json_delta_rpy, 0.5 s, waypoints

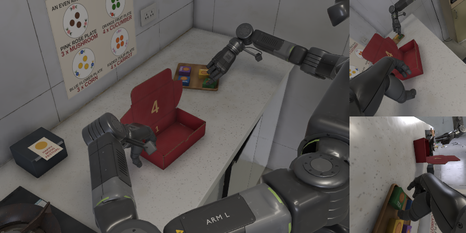R 572 -387 43, 57 15 -81, -25 97 0, 39, tips 15 8 125, 15 82 125, 6 43 74, -10 40 66, -21 39 59. L 461 182 121, 2 -14 -99, -17 98 -14, 40, tips 15 -19 124, 24 -74 125, 6 -74 125, -10 -40 66, -21 -39 60. Base. Camera 14 676 777, 45 -65 -62, -82 -57 0

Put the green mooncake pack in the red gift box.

{"right": {"position": {"x": -0.4, "y": -1.4, "z": -18.4}, "rotation": {"roll": -0.1, "pitch": 0.0, "yaw": -0.1}, "grip": 0.29, "thumb": {"thumb_x": -0.1, "thumb_y": 7.0, "thumb_z": 0.0}, "index": {"index_x": 0.0, "index_y": -9.9, "index_z": 0.0}, "middle": {"middle_x": 0.2, "middle_y": 0.3, "middle_z": 0.6}, "ring": {"ring_x": 0.9, "ring_y": 0.2, "ring_z": 0.0}, "little": {"little_x": -0.4, "little_y": 0.0, "little_z": -0.5}}, "left": {"position": {"x": 0.1, "y": 0.2, "z": 0.0}, "rotation": {"roll": 0.0, "pitch": -0.4, "yaw": -0.3}, "grip": 0.42, "thumb": {"thumb_x": -0.4, "thumb_y": 0.0, "thumb_z": -0.4}, "index": {"index_x": -0.2, "index_y": -0.8, "index_z": 0.1}, "middle": {"middle_x": 0.0, "middle_y": -0.8, "middle_z": 0.1}, "ring": {"ring_x": 0.0, "ring_y": 0.0, "ring_z": -0.2}, "little": {"little_x": 0.1, "little_y": -0.2, "little_z": 0.0}}, "base": {"forward": 0.2, "left": -0.1, "turn_left": 0.0}}
